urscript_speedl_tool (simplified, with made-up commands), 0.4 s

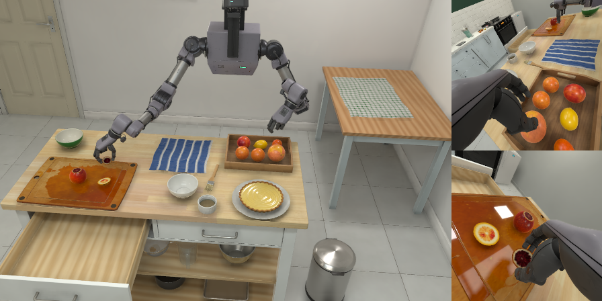R -582 1219 1597, -1 100 1, -94 -1 -33, 42, tips 16 17 124, 23 74 126, 5 73 125, -12 41 59, -27 39 54. L 275 1094 1733, -12 96 25, 67 -11 74, 44, tips 15 -17 124, 23 -76 125, 5 -76 125, -11 -40 66, -27 -38 60. Base. Camera 1452, 1 58 81, 100 -2 0

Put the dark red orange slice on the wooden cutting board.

right: speedl(in_tool([-0.004, 0.001, 0.099, 0.02, 0.01, 0.00]), a=5)
right: rq_move(183)
right: set_thumb([0.000, 0.000, 0.000])
right: set_index([0.000, 0.000, 0.000])
right: set_middle([0.000, 0.000, 0.000])
right: set_ring([0.000, 0.000, 0.000])
right: set_little([0.000, 0.000, 0.000])
left: speedl(in_tool([0.000, 0.000, 0.000, 0.00, 0.00, 0.00]), a=5)
left: rq_move(138)
left: set_thumb([0.000, 0.000, 0.000])
left: set_index([0.000, 0.000, 0.000])
left: set_middle([0.000, 0.000, 0.000])
left: set_ring([0.000, 0.000, 0.000])
left: set_little([0.000, 0.000, 0.000])
set_base([0.000, 0.000, 0.000])
